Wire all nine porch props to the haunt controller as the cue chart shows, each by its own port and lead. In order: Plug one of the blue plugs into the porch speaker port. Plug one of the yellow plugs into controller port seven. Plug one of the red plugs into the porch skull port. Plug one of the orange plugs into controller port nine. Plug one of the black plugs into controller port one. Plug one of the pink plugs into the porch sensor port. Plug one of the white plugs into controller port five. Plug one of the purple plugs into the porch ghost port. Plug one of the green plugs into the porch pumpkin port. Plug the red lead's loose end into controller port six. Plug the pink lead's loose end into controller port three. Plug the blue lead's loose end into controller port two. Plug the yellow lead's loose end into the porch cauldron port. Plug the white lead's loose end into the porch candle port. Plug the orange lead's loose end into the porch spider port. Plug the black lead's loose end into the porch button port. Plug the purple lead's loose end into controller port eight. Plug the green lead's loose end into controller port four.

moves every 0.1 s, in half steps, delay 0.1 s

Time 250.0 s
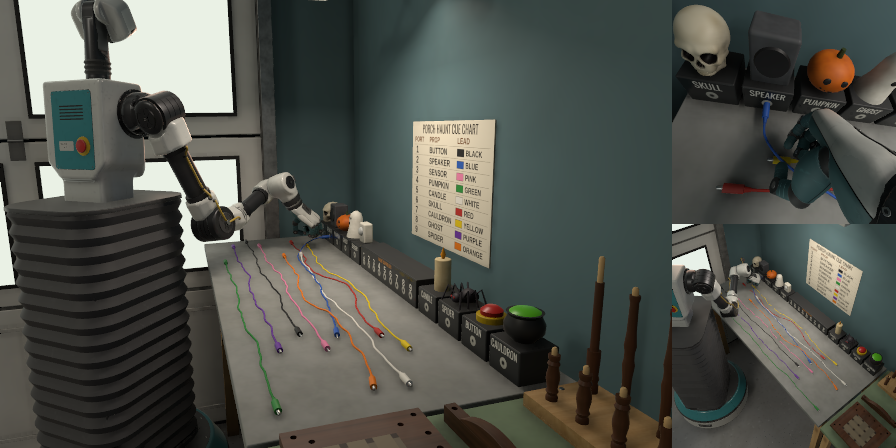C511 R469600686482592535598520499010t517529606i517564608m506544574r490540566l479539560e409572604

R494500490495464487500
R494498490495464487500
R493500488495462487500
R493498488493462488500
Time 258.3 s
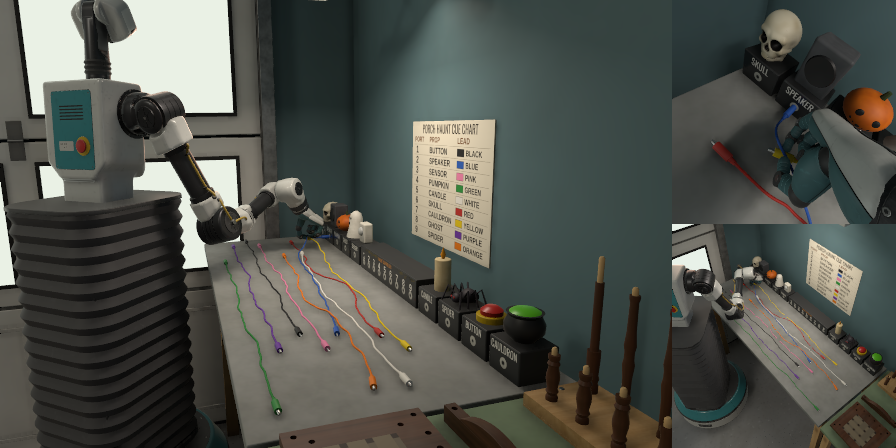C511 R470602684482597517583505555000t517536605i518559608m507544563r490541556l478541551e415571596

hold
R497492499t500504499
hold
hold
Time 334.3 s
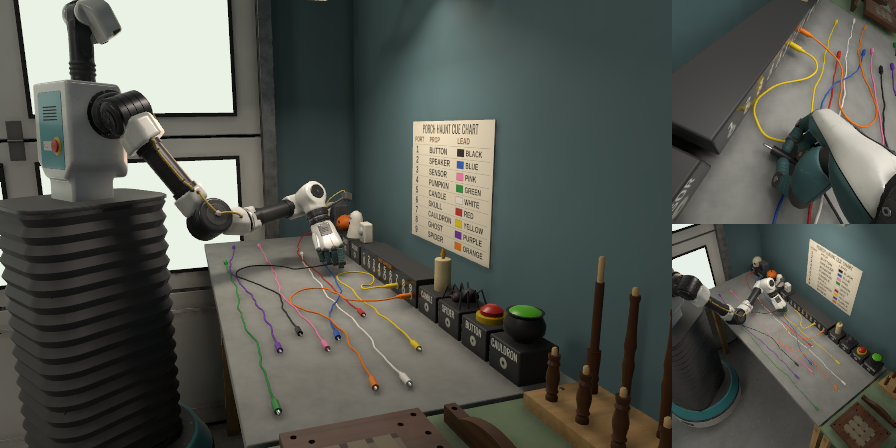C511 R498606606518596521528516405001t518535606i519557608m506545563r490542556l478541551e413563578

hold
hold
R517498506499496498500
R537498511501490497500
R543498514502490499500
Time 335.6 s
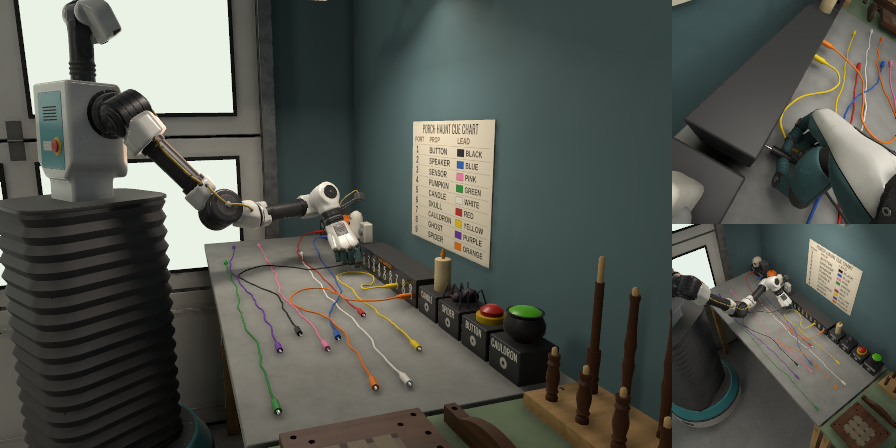C511 R509606610517596523535516407001t518535606i519557608m506545563r490543556l478541551e419558586

R503494501t501504498i501495497
Rt501505498i501494497
Rt502507497i501493496
Rt502508497i501492496
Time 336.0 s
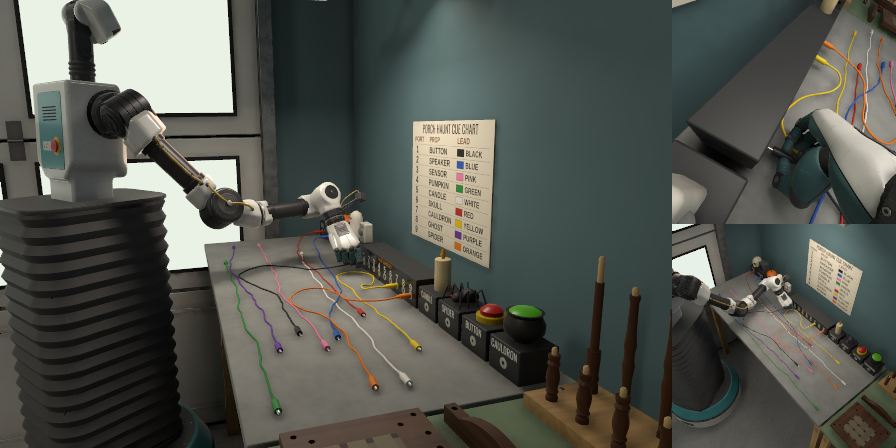C511 R509606610517596522534516407001t517535605i519557607m506545563r490543556l478541551e419558587

Rt503514493i503487492m500500501r500500501
Rt504522486i505480485
R501494502t504523485i505479484
R505494504502502499500t504524484i505478483r500501500
R509494507502504499500t504524485m500500499
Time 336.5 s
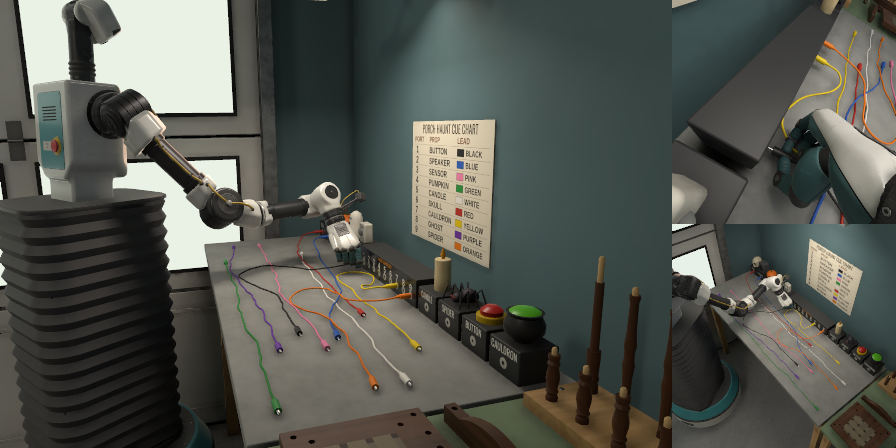C511 R509606610517596522534516407000t517536605i519556607m506545564r490543557l478541551e419558587

R511492507500508500500t505523485i505477483r500500499
R511492507500512500500
R512490509499512498500
R515492510501510497500
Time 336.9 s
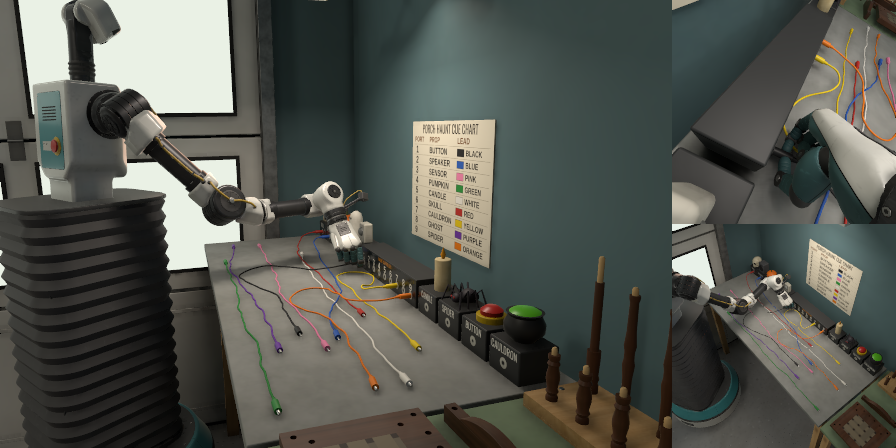C511 R511606610518596522530516406000t516537605i519556608m506545563r490543556l478541551e421556590

R517490509501508497500
R517488509
R517486509
R515488510
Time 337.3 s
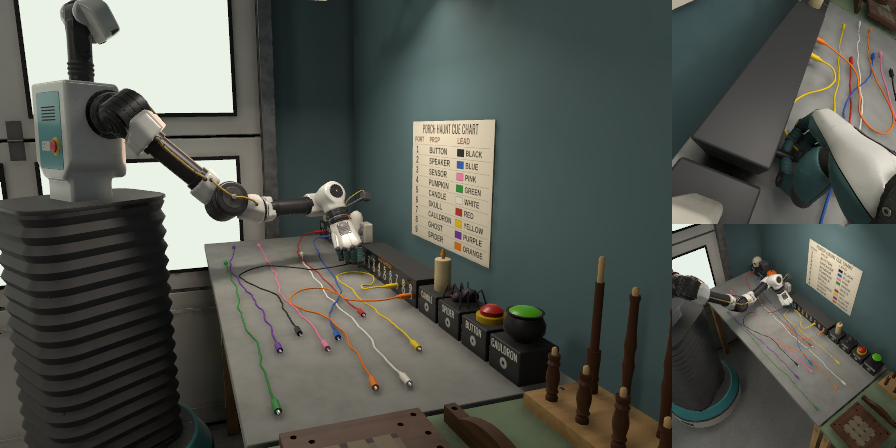C511 R512606611520596521524516404000t515537605i519556608m506545563r490543556l478541551e422554593

R511490510
R511490510
R512494509
R515492505
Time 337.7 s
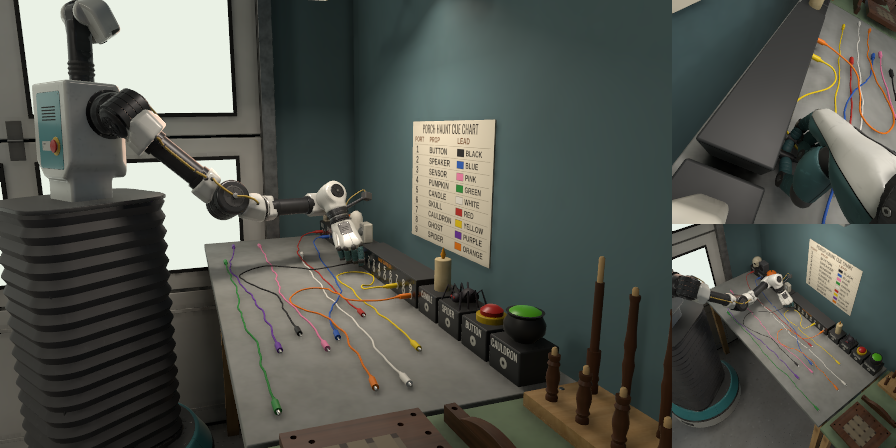C511 R512606611519596520524515404000t515537605i519557608m506545563r490543556l478541551e422553594

R516490504
hold
R516490507
R517490509
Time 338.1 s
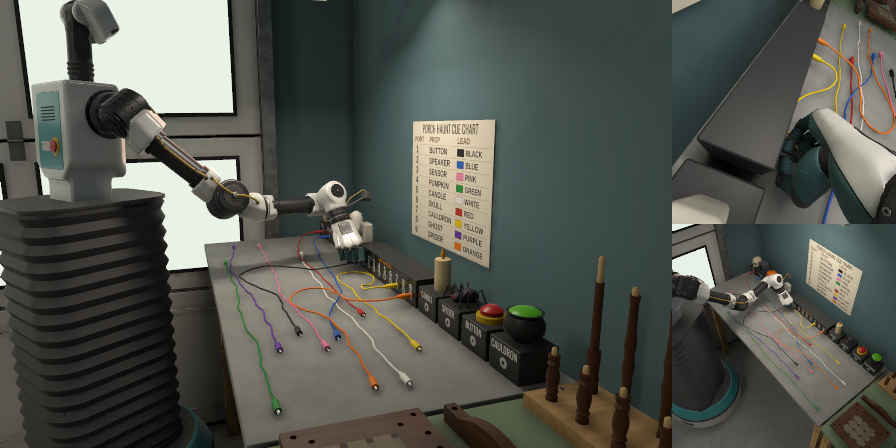C511 R513606611519596520524516404000t514537605i519556608m506545563r490543556l478541551e423553594

hold
hold
R514490508
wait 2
R509492504502496499500t505518489i504481488
R504494502t502506497i501493497
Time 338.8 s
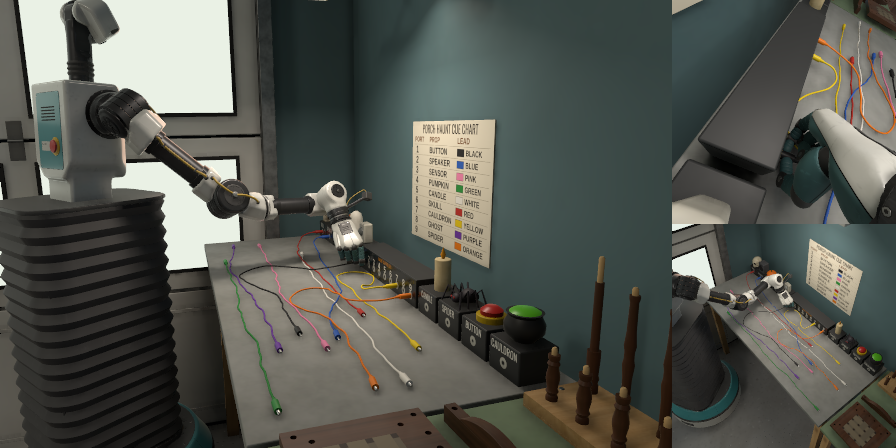C511 R513606611519596520524515404000t514537605i519556608m506545563r490543556l478541551e423553595

R500496500500494500500t500499500i500501500
R496498498t500497501i500503500
R493498497500496500500t500495501i499504500
R491496496t502493500i499507499m500499505r500500503l500500503
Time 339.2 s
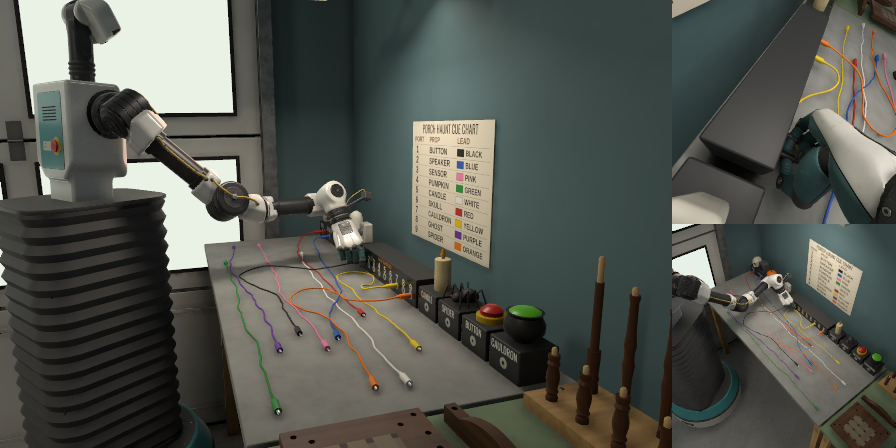C511 R513606611519596521526516405001t513535605i518559608m506545563r490543556l478541551e422554593

R486486497t504493501i499505500m500498507r500499504l500499503
R484472496t504498501i500502500m500499507r500498507l501498506
R475468494m500500506
R467468492t501502500m500501504r500500503l500500503
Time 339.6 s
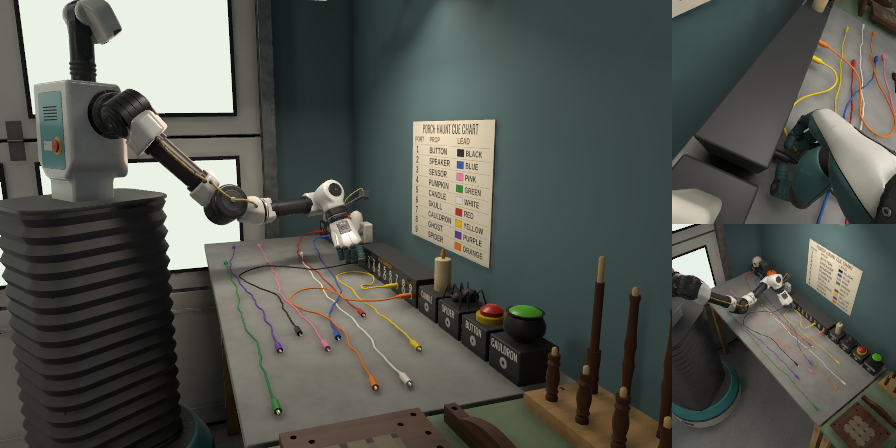C511 R511604610519596521527516405011t517528606i518565608m506543569r490541561l478540555e421556590

R452474487r500500502l500500502
R446474483m500500502r500500502l500500502
R447480485m500500501
R458484488r500499501
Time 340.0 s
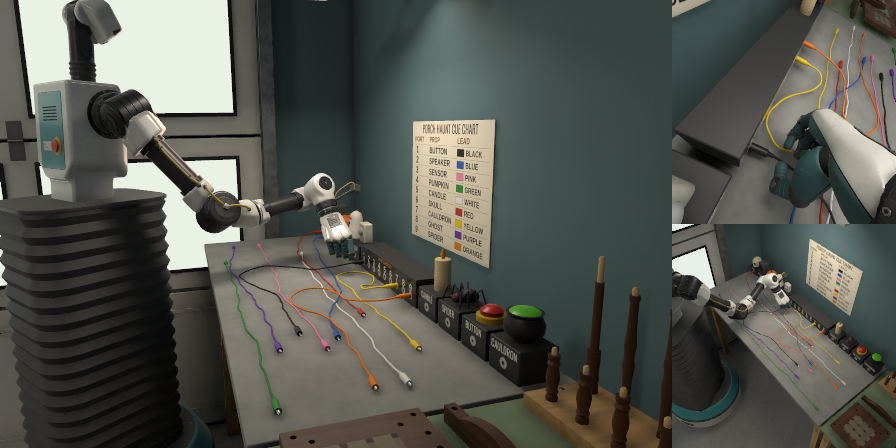C511 R503599608519596521527516405009t518530607i518564608m506543574r490541565l478539559e417560582

R475490494
hold
hold
hold
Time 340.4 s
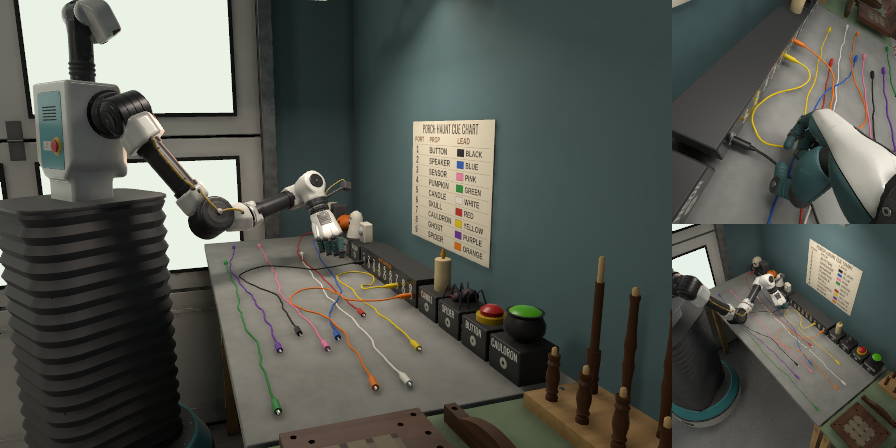C511 R498598606519596522527516405009t518530606i518564608m506543574r490540566l478539559e414562577

R488496512500488500500
R475496524501474502500
R465496535501462502500
R464496540501458502500
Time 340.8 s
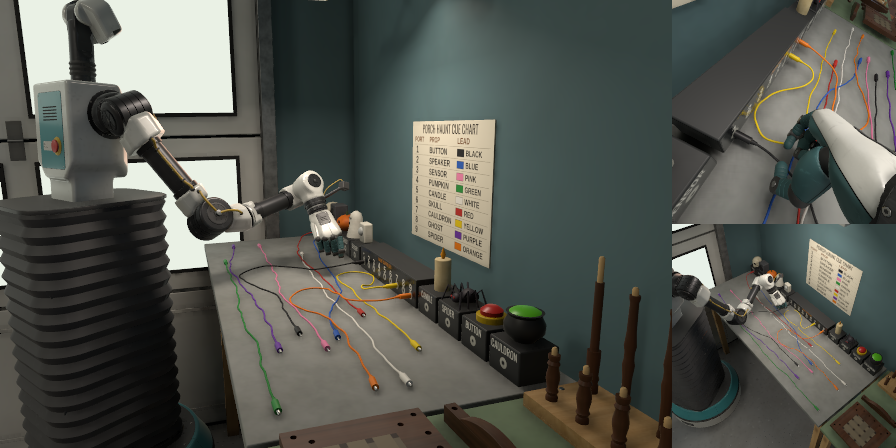C511 R497598608518596522532516406009t518530606i518564608m506543574r490540566l478539559e413563577

R462496541501458502500
R464496540501458502500
R462496541501458502500
R464498540501458502500
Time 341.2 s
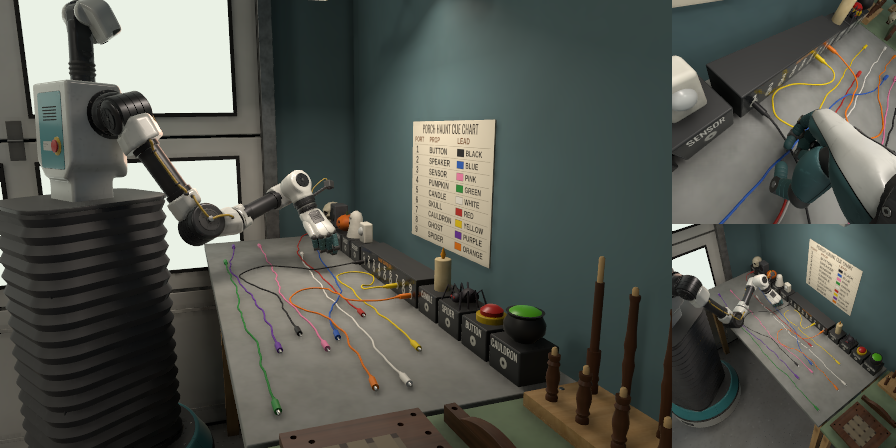C511 R490597615510596527556517419009t518530606i518564608m506543574r490540566l478539559e408567575

R468496536501464502500
R474496527501472502500
R484496516500484500500
hold
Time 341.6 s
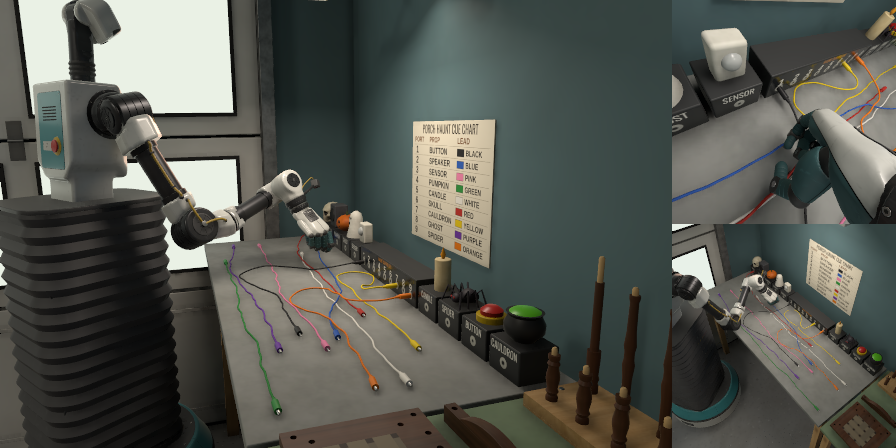C511 R483597623501596529576518437009t518530606i518564608m506543574r490540566l478539559e403569575

hold
hold
B500502504
B499506517
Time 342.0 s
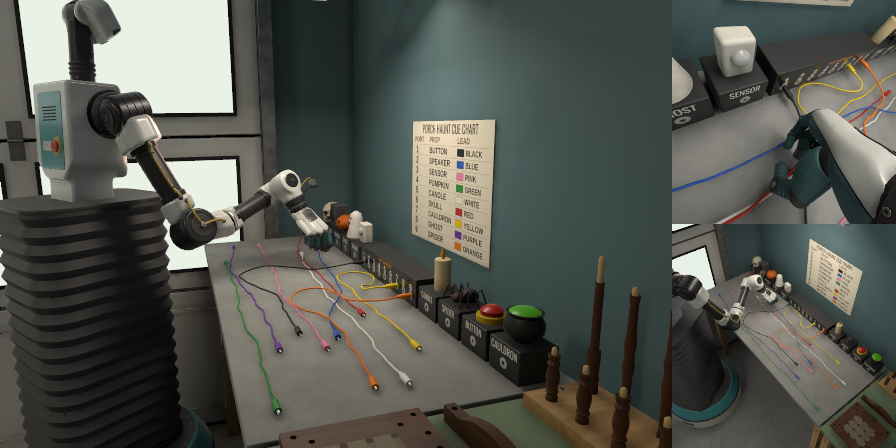C511 R482598624500596528577518439009t518530606i518564608m506543574r490540566l478539559e403569575

B497513536
B496519552
B495522562
B495523565
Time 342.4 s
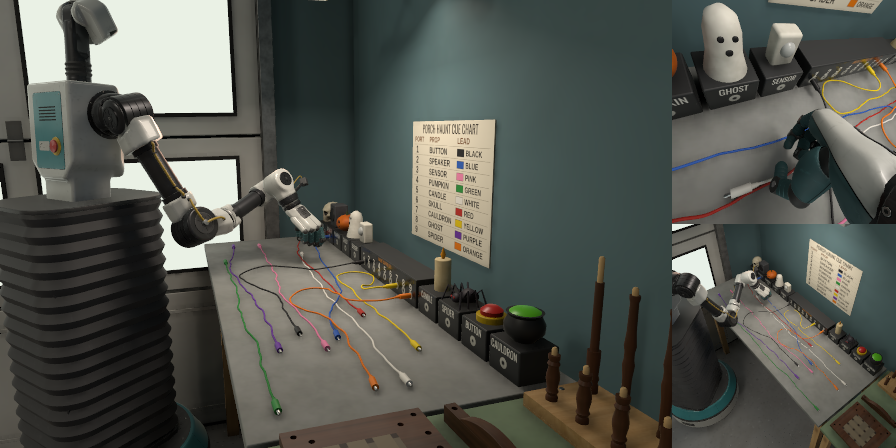C511 R473598644497596528584518449009t518530606i518564608m506543574r490540566l478539559e400569584

B495522562
B496519551
B497513537
B498506519
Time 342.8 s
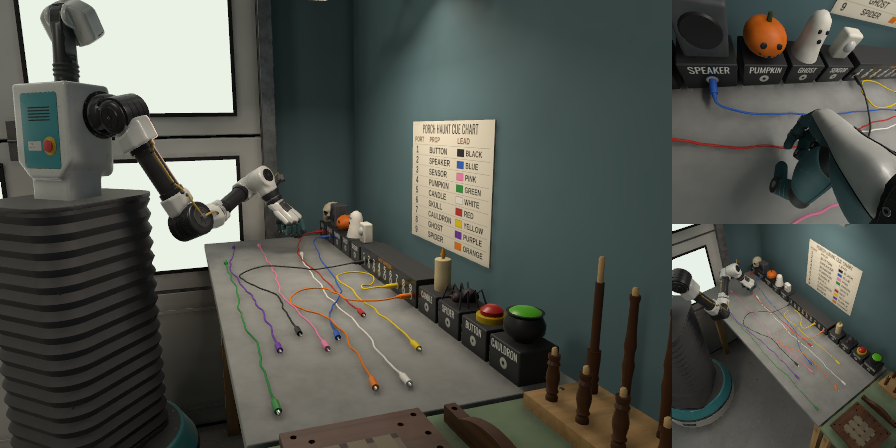C511 R455597672492596527591518463009t518530606i518564608m506543574r490540566l478539559e394569601

hold
hold
hold
hold
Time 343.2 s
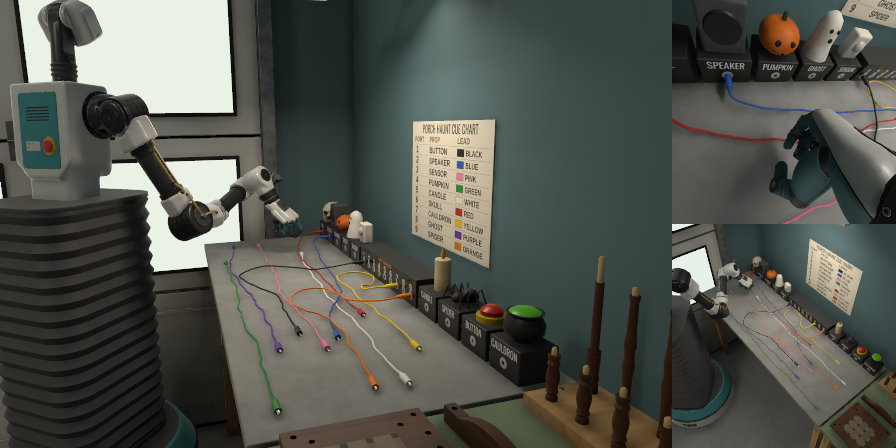C511 R454598674491596527592518465009t518530606i518564608m506543574r490540566l478539559e393569604

hold
R483498503501488497500
R472500508501476495500
R460504510500468493500
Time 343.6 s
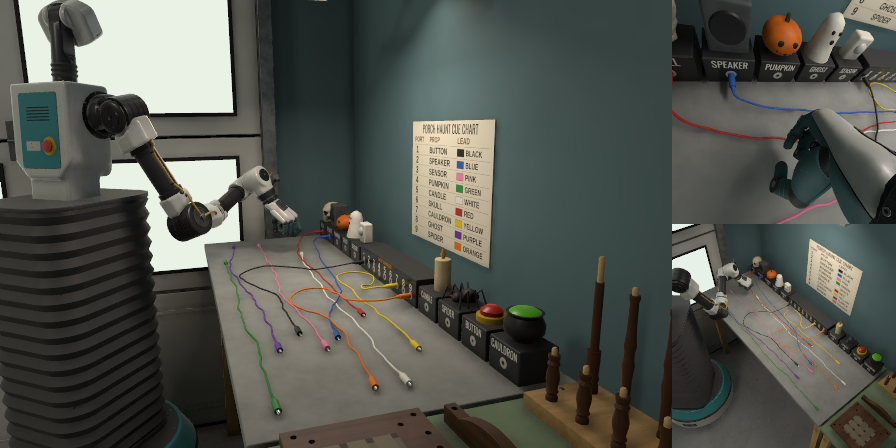C511 R452598675491596527594517469009t518530606i518564608m506543574r490540566l478539559e392569604

R454504513501464490500
R452504513501462490500
R450504514502460492500
R453502514502460492500
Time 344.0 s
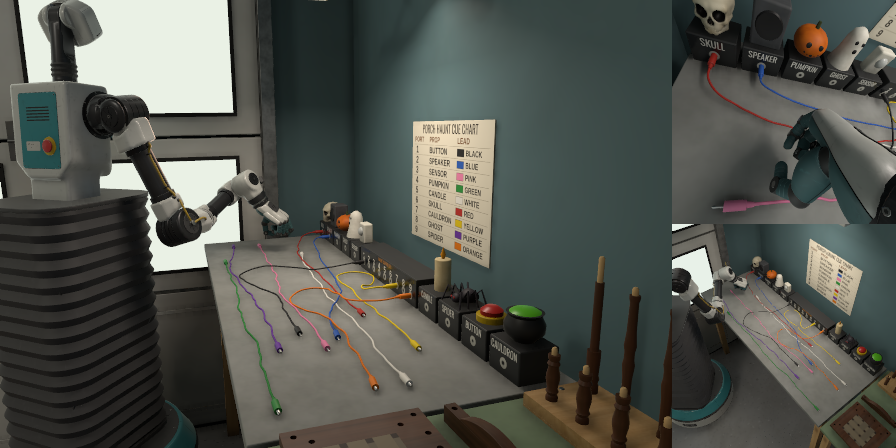C511 R444599677491596525599512493009t518530606i518564608m506543574r490540566l478539559e386573600

R454504513502462492500
R454504513501462490500
R453504514502462492500
R451504515502460492500
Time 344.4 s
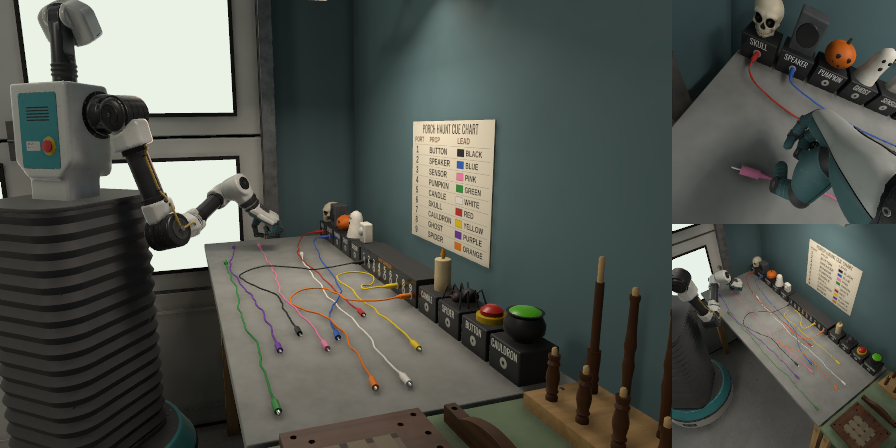C511 R435600680490597523598506519009t518530606i518564608m506543574r490540566l478539559e379575596

R453504514502462492500
R458504511500468493500
R468502510501474495500
R481500507
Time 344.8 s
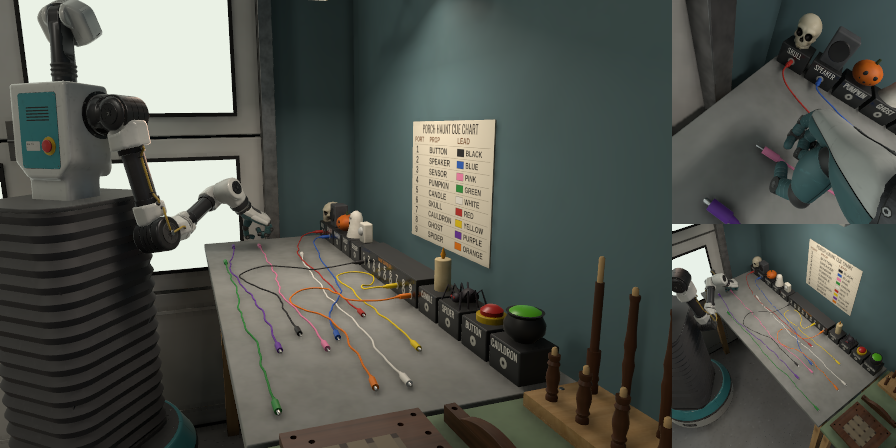C511 R427601682490597522591501541009t518530606i518564608m506543574r490540566l478539559e372577594

hold
R497496499500500500500
hold
hold
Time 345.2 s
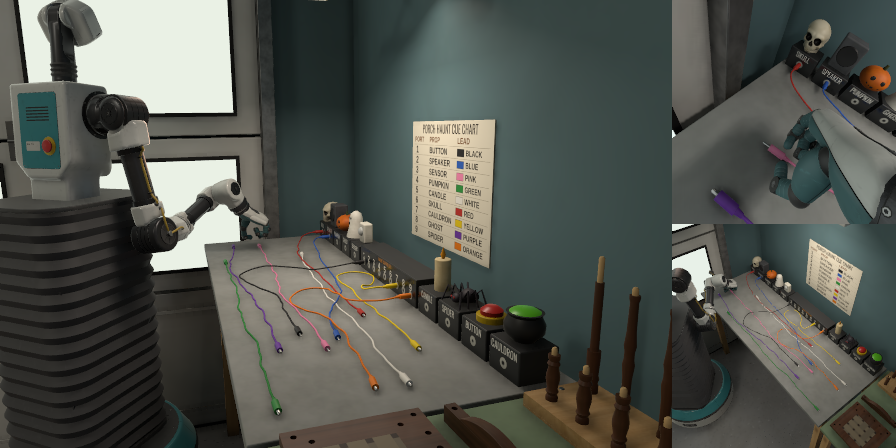C511 R425602683489597522589500545009t518530606i518564608m506543574r490540566l478539559e371577593

R507510508500502500500
R513520513500504500500
R514526512500506500500
R510524508
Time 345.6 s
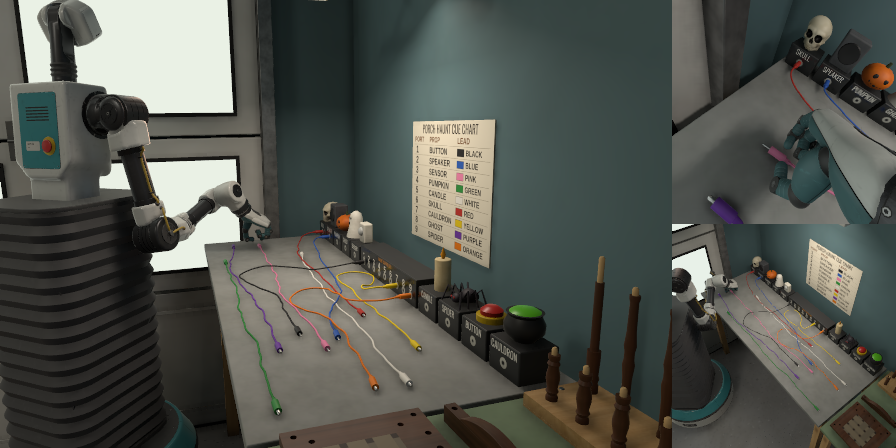C511 R427604684489597522590500544009t518530606i518564608m506543574r490540566l478539559e371577594

R504524502
R499522503
R497518499
R498512501
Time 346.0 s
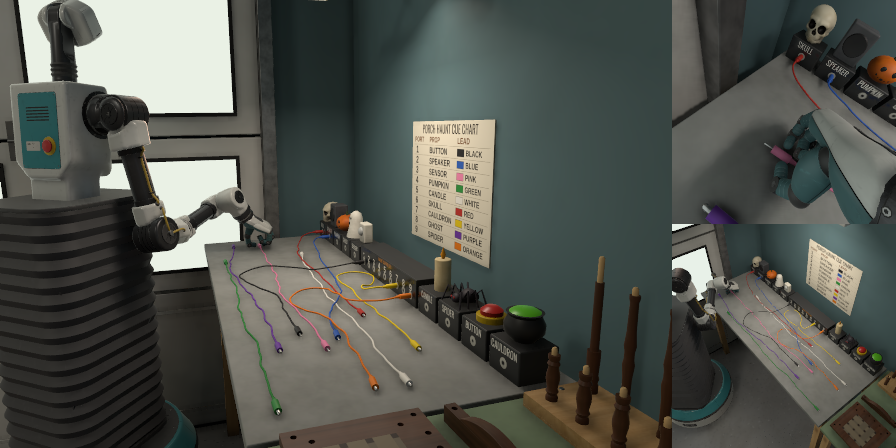C511 R428610685490597522590500543009t518530606i518564608m506543574r490540566l478539559e371577595

R497506499
hold
Rt500499500
Ri500501500
hold
Rt500504501i500495500
Ri500496500
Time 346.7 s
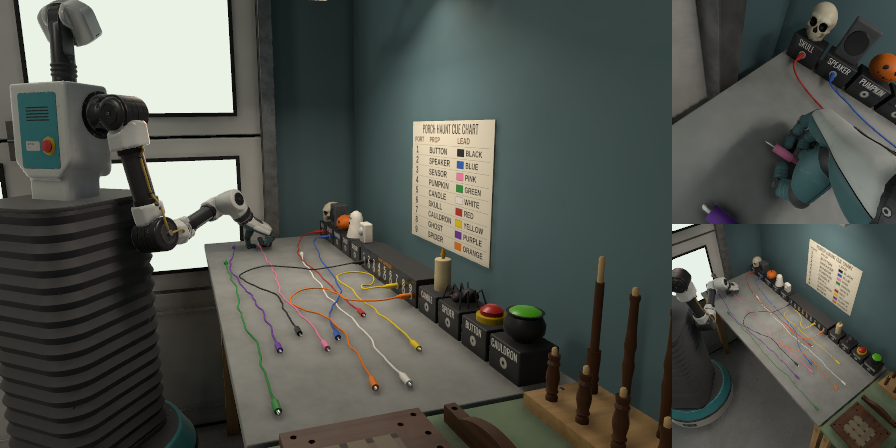C511 R428611685490597522590500543009t518529605i518564607m506543574r490540566l478539559e371577595

Ri501495500
Rt500503500i501495500
R500502500i500495500
Rt500499500i499500500
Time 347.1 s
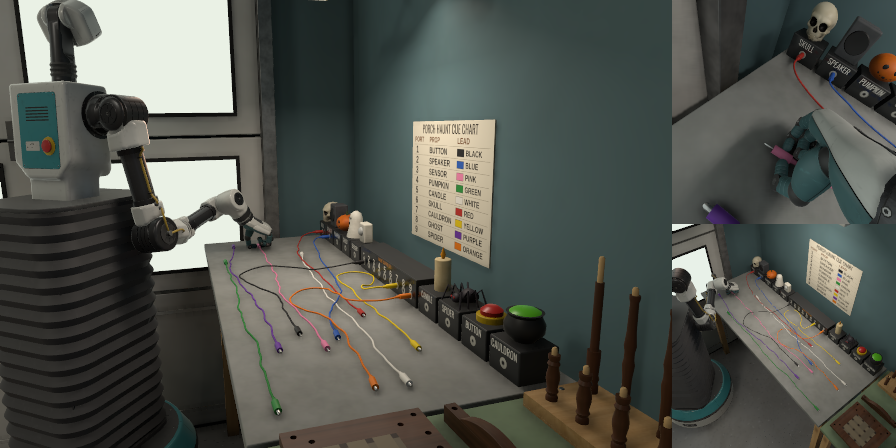C511 R428610685490597522590500543003t518533606i519559608m506543574r490540566l478539559e371577595

Rt500502498i501497498m500500499r500500499l501500499
Rt500507497i501494496m500500497r500500497l501500497
Rt501510496i502491495
Rm500500497r500500497l501500497
